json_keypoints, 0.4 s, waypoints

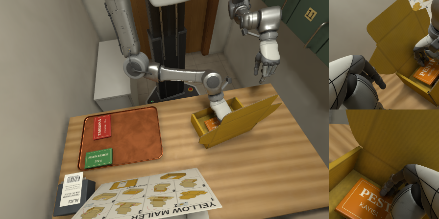R 545 53 38, 4 9 -100, 100 4 4, 72, tips 11 2 135, 25 82 135, 6 97 136, -11 83 131. L 452 242 186, 19 -6 -98, -94 28 -20, 27, tips 14 -21 134, 16 -81 136, 6 -46 80, -11 -44 71. Base. Camera 807 -281 751, -52 11 -85, 32 94 -7
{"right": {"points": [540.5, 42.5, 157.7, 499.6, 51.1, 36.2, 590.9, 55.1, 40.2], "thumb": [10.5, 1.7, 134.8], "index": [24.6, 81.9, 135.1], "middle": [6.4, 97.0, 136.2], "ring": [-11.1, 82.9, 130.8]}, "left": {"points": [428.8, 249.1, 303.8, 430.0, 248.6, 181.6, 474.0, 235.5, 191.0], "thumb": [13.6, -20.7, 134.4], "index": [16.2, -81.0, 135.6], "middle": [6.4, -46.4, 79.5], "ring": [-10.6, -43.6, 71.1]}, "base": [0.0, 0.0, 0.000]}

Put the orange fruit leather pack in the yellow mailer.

{"right": {"points": [542.0, 41.5, 147.9, 495.4, 49.7, 28.0, 589.8, 54.0, 28.8], "thumb": [10.3, -0.5, 134.8], "index": [24.6, 84.0, 134.8], "middle": [6.4, 97.9, 136.1], "ring": [-11.1, 84.7, 130.8]}, "left": {"points": [428.5, 248.8, 303.9, 429.6, 248.4, 181.6, 473.6, 235.3, 191.1], "thumb": [13.7, -20.7, 134.4], "index": [16.1, -80.8, 135.6], "middle": [6.3, -46.6, 79.8], "ring": [-10.6, -43.9, 70.7]}, "base": [0.0, -0.2, 0.000]}
